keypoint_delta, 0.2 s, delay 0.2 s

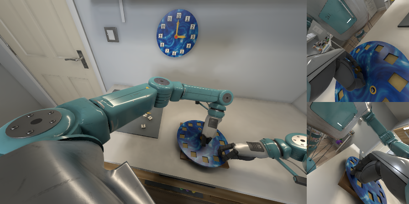R 294 456 172, -40 91 9, -89 -41 18, 0, tips 13 48 119, 24 44 123, 3 51 125. L 239 471 258, 0 100 -1, 38 1 93, 11, tips 17 -29 107, 18 -64 108, 7 -45 62. Base. Head 47 41. Camera 502, 0 66 76, 100 0 0

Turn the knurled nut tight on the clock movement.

R500503500500500499500500499t503513496i497495498m501492496 L499500503472500506528501498t500504500i500497499m500500500 B500500500
